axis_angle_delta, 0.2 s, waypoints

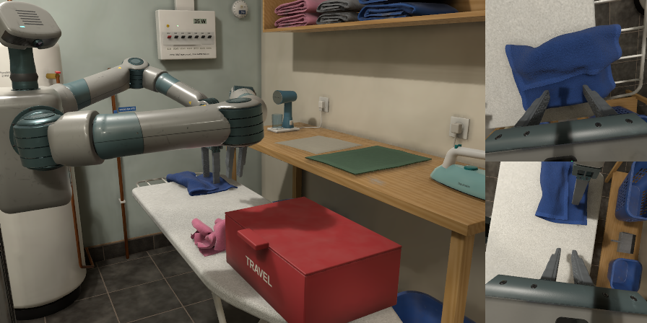R 630 -38 972, -1 25 -97, 100 1 0, 27. L 640 181 899, 0 0 -100, 0 100 0, 85. Base. Camera 38 -1261 1369, 44 86 -25, 89 -46 -2

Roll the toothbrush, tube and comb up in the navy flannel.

right position: 0.0 0.0 0.0; rotation: -0.66 -0.58 -0.47 0.9
left position: -1.6 0.0 -0.2
base: 0.0 0.0 0.0
